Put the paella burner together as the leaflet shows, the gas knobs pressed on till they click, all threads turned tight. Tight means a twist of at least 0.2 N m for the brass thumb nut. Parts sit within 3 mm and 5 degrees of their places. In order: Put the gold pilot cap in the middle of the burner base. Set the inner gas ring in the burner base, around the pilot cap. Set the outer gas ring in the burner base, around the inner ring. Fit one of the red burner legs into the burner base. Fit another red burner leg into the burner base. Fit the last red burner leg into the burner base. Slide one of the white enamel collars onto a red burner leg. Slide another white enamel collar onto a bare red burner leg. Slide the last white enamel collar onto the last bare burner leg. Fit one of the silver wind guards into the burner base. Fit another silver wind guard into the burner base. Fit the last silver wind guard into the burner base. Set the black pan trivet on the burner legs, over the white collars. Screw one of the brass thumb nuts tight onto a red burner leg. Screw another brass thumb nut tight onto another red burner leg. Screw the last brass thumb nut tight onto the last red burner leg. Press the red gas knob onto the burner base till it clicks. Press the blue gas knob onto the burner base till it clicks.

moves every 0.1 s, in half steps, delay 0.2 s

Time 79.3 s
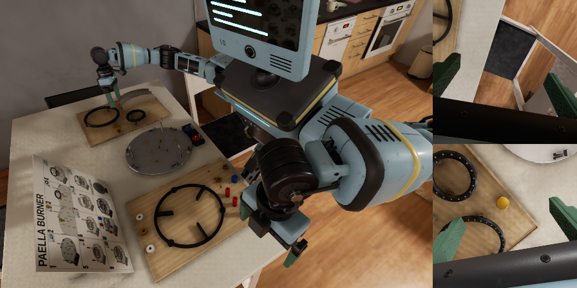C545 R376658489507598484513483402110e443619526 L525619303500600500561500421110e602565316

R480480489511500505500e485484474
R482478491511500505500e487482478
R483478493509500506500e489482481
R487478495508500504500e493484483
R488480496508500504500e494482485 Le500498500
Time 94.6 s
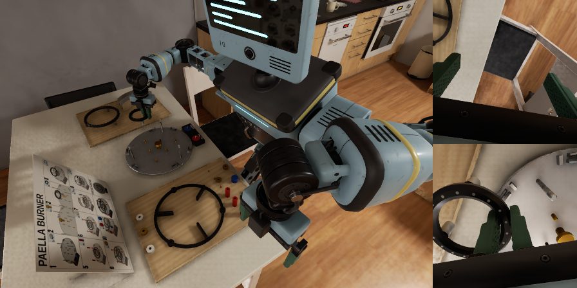C545 R414680484500600501598500479015e461619544 L525619303500600500561500421110e602566316

R577502418500448500500
R568520426500454500500
R555538440499464498500e459514455
R533544463499478498500e474508469
R511536485
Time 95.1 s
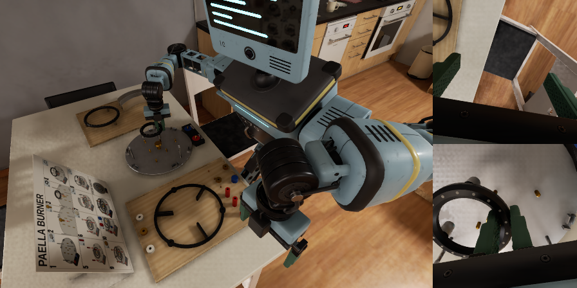C545 R434682461499600501596500527015e451622535 L526619303500600500561500421110e602566316

R503522498500498500500
hold
R500500500
hold
hold
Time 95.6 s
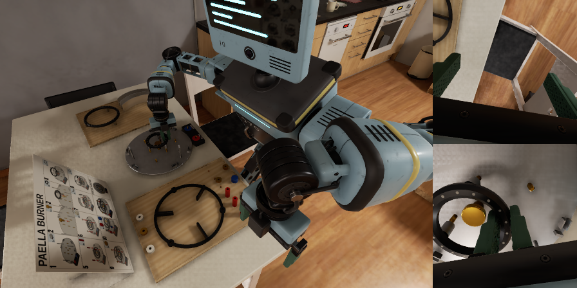C545 R438690456500600501593500537015e447623531 L525619303500600500561500421110e602566316

R500502500498502501500
R500508500
R500510500499502503500
R500510500
R500510500
R499508498
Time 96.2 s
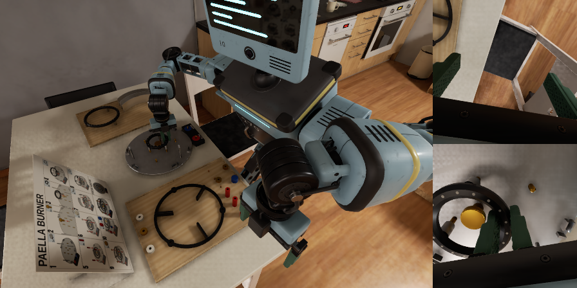C545 R438692456499600500594501535015e447624531 L525619303500600500561500421110e602566316

R499508498
R500510500
R500510500
R500508500
R500508500
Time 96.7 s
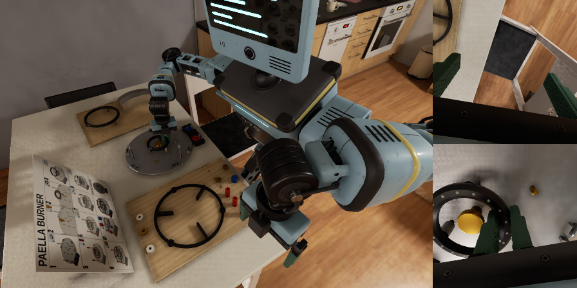C545 R438695456499600500594501535015e447624530 L525619303500600500561500421110e602566316

R500508500
R500506500
hold
hold
R500498500
hold
